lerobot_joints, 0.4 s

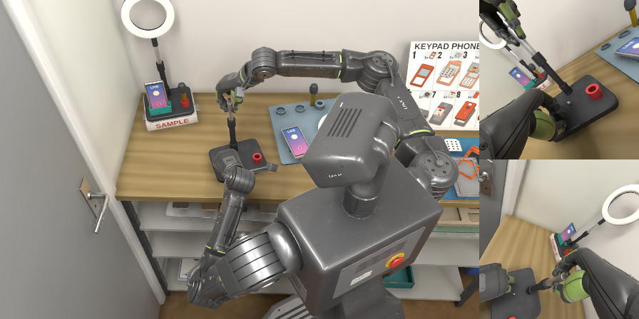R joints 97 18 -87 83 76 -65 34, 562 29 213, 1 0 -100, 82 57 1, 8, tips 15 37 123, 24 58 125, 6 60 125, -10 40 59, -21 40 53. L joints 19 18 -37 121 -3 -78 36, 482 79 32, 29 -4 -95, -95 13 -30, 1, tips 15 -40 123, 24 -56 125, 6 -56 125, -10 -40 66, -22 -39 60. Torso joints 452. Base. Camera -313 385 1148, 57 -24 -78, -45 -89 -5
{"right_j1.pos": 97.5, "right_j2.pos": 18.2, "right_j3.pos": -86.6, "right_j4.pos": 82.9, "right_j5.pos": 76.5, "right_j6.pos": -64.6, "right_j7.pos": 33.9, "right_grip.pos": 8, "right_thumb_x.pos": 15.2, "right_thumb_y.pos": 36.6, "right_thumb_z.pos": 123.3, "right_index_x.pos": 23.6, "right_index_y.pos": 58.3, "right_index_z.pos": 124.6, "right_middle_x.pos": 5.7, "right_middle_y.pos": 60.0, "right_middle_z.pos": 124.7, "right_ring_x.pos": -9.5, "right_ring_y.pos": 39.9, "right_ring_z.pos": 58.6, "right_little_x.pos": -21.1, "right_little_y.pos": 39.8, "right_little_z.pos": 53.4, "left_j1.pos": 19.0, "left_j2.pos": 18.1, "left_j3.pos": -37.1, "left_j4.pos": 120.5, "left_j5.pos": -3.4, "left_j6.pos": -78.4, "left_j7.pos": 35.9, "left_grip.pos": 1, "left_thumb_x.pos": 15.1, "left_thumb_y.pos": -40.3, "left_thumb_z.pos": 123.0, "left_index_x.pos": 23.5, "left_index_y.pos": -56.4, "left_index_z.pos": 125.3, "left_middle_x.pos": 6.3, "left_middle_y.pos": -56.4, "left_middle_z.pos": 125.0, "left_ring_x.pos": -9.9, "left_ring_y.pos": -39.8, "left_ring_z.pos": 66.2, "left_little_x.pos": -21.5, "left_little_y.pos": -38.9, "left_little_z.pos": 60.0, "t1.pos": 452.1, "forward.pos": 0.0, "left.pos": 0.0, "turn_left.pos": 0.0}

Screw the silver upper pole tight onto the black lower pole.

{"right_j1.pos": 102.3, "right_j2.pos": 5.9, "right_j3.pos": -92.8, "right_j4.pos": 78.0, "right_j5.pos": 65.2, "right_j6.pos": -87.8, "right_j7.pos": 85.5, "right_grip.pos": 0, "right_thumb_x.pos": 16.2, "right_thumb_y.pos": 51.4, "right_thumb_z.pos": 118.3, "right_index_x.pos": 22.5, "right_index_y.pos": 51.2, "right_index_z.pos": 122.1, "right_middle_x.pos": 5.6, "right_middle_y.pos": 51.8, "right_middle_z.pos": 121.1, "right_ring_x.pos": -9.5, "right_ring_y.pos": 40.9, "right_ring_z.pos": 57.2, "right_little_x.pos": -21.1, "right_little_y.pos": 40.8, "right_little_z.pos": 51.6, "left_j1.pos": 18.0, "left_j2.pos": 18.4, "left_j3.pos": -37.6, "left_j4.pos": 118.7, "left_j5.pos": -4.0, "left_j6.pos": -76.8, "left_j7.pos": 36.2, "left_grip.pos": 23, "left_thumb_x.pos": 14.7, "left_thumb_y.pos": -19.8, "left_thumb_z.pos": 127.1, "left_index_x.pos": 23.6, "left_index_y.pos": -56.0, "left_index_z.pos": 125.5, "left_middle_x.pos": 6.3, "left_middle_y.pos": -56.5, "left_middle_z.pos": 124.8, "left_ring_x.pos": -9.9, "left_ring_y.pos": -39.7, "left_ring_z.pos": 66.1, "left_little_x.pos": -21.3, "left_little_y.pos": -38.9, "left_little_z.pos": 60.1, "t1.pos": 453.4, "forward.pos": 0.1, "left.pos": 0.0, "turn_left.pos": 0.0}
